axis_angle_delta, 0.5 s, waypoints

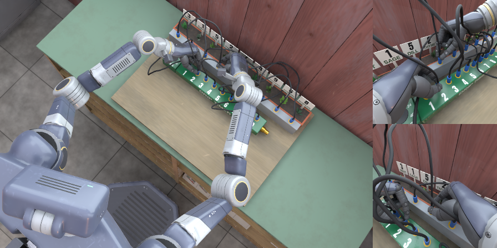R 704 61 111, -7 58 -81, 95 28 12, 0, tips 19 40 124, 16 58 126, 6 44 67, -10 41 59, -21 41 53. L 645 124 80, -5 -55 -83, -96 26 -12, 0, tips 19 -37 124, 16 -56 126, 7 -44 67, -10 -41 60, -22 -40 54. Base. Camera 170 -211 1363, 21 17 -96, 64 -77 1

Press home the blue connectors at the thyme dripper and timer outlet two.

right position: 0.3 0.3 -0.4; rotation: -0.61 0.79 0.04 2.0; gripper: 0.7; thumb: -0.6 -1.0 0.0; index: -0.1 0.3 -0.1; middle: 0.0 0.0 0.7; ring: 0.0 0.0 0.5; little: 0.1 -0.3 0.6
left position: 0.3 -0.1 -0.1; rotation: 0.60 0.79 -0.14 1.8; gripper: 0.6; thumb: -0.5 0.6 0.0; index: -0.1 -0.6 0.0; middle: 0.0 0.0 0.3; ring: 0.0 0.0 0.6; little: 0.1 0.2 0.4
